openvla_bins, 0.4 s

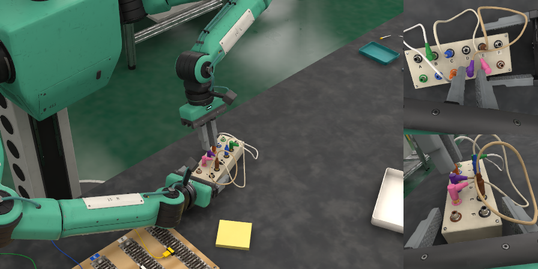R 14 99 1572, 44 -31 84, 89 29 -36, 88. L 20 22 1572, 17 86 47, -73 43 -53, 15. Camera 1103, 0 -77 -63

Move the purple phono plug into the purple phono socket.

118 137 110 128 128 128 204 131 96 100 128 128 128 94
